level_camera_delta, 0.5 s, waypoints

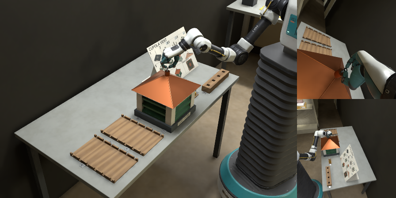R 104 923 1571, -27 96 2, -91 -25 -34, 4, tips 17 31 107, 18 56 109, 6 44 67, -10 42 60, -21 40 54. Base. Camera 1222, 0 58 81, 100 -1 0

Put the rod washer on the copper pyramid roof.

R497507499500501497496t499502498i501495497m500500500r500500499l500499499 B499500500
